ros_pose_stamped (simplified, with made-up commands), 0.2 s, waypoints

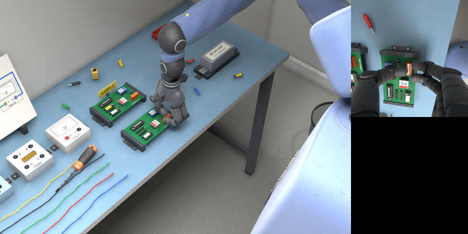R 700 -165 44, 10 -1 -100, -100 1 -10, 6, tips 0 -15 158, 15 13 160, -15 13 160. Base. Camera -119 744 1373, 44 -51 -74, -75 -66 1
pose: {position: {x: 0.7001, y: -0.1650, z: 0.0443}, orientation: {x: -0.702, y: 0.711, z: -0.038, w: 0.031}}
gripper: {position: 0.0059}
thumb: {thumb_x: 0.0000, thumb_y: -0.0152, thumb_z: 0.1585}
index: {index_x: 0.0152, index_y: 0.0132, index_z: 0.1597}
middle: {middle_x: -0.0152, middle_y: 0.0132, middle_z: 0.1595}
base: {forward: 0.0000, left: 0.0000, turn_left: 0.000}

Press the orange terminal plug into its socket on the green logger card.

pose: {position: {x: 0.7025, y: -0.1644, z: 0.0438}, orientation: {x: -0.702, y: 0.711, z: -0.035, w: 0.031}}
gripper: {position: 0.0128}
thumb: {thumb_x: 0.0000, thumb_y: -0.0198, thumb_z: 0.1584}
index: {index_x: 0.0152, index_y: 0.0169, index_z: 0.1598}
middle: {middle_x: -0.0152, middle_y: 0.0169, middle_z: 0.1596}
base: {forward: -0.0001, left: -0.0001, turn_left: 0.000}
